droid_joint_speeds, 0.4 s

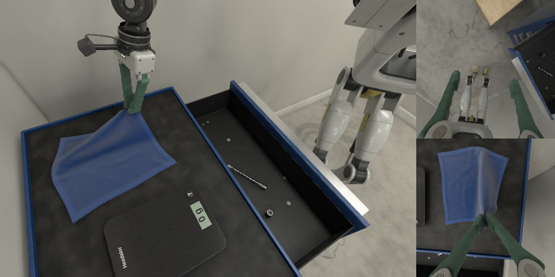R joints 0 128 -22 75 -28 34 -41, 497 -829 261, 22 -15 -96, -54 -84 1, 4. L joints 146 -5 -101 78 -84 34 172, 515 -36 331, -8 0 -100, 0 -100 0, 124. Torso joints 451. Camera 837 -551 668, -59 -12 -80, -27 96 6

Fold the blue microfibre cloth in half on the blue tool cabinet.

[-0.17, 0.10, 0.30, 0.24, -0.04, -0.23, 0.27, 1.00, 0.00, 0.00, 0.00, 0.00, 0.00, 0.00, 0.00, 0.00, 0.000]
